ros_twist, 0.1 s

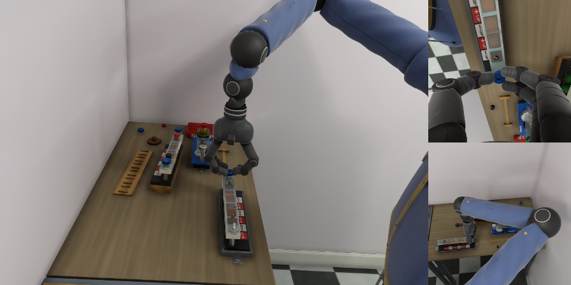R 605 -70 88, -1 0 -100, 95 30 -1, 12, tips 0 -21 158, 15 11 160, -15 15 159. Base. Camera 265 726 611, 40 -80 -45, -87 -48 8

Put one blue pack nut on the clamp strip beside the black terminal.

twist: {linear: {x: 0.000, y: -0.002, z: -0.010}, angular: {x: -0.07, y: -0.04, z: 0.09}}
gripper: {position: 0.000}
thumb: {thumb_x: 0.000, thumb_y: -0.040, thumb_z: 0.020}
index: {index_x: 0.000, index_y: 0.020, index_z: 0.010}
middle: {middle_x: 0.000, middle_y: 0.030, middle_z: 0.020}
cmd_vel: {linear: {x: 0.000, y: 0.000}, angular: {z: 0.00}}
